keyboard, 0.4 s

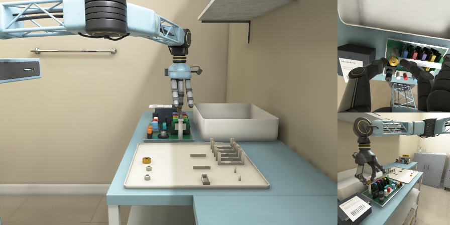R 46 205 1230, 0 100 1, 11 1 -99, 32, tips 0 -29 176, 30 125 157, 0 26 178, -30 125 157. Camera 321, 0 20 98, 100 0 0

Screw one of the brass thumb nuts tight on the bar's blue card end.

> f1 e1 x11 thumb 0 7 0 middle 0 -4 0
